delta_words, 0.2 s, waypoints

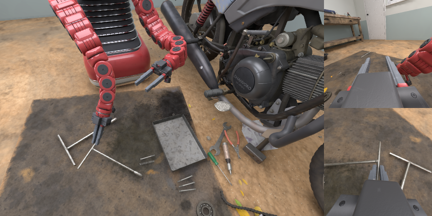R -287 687 356, -28 75 -60, -91 0 42, 9. L -58 419 464, -63 9 -77, -78 0 63, 45. Camera 794, 3 77 64, 100 -4 0

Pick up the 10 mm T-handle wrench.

R up 43 near 1 tipnear 1 close 9 L up 43 tipaway 0
